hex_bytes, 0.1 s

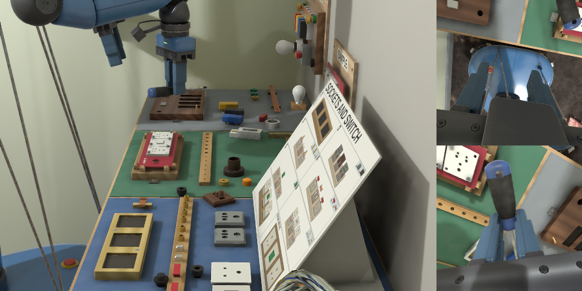R -96 397 1505, 0 100 -1, -58 0 82, 20. L -236 338 1558, 26 97 0, 0 0 -100, 54. Base. Camera 510, 0 34 94, 100 -1 0

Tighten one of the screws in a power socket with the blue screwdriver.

8018057F87B17DB8F2EB08567F380E7807D57EC88A800800800
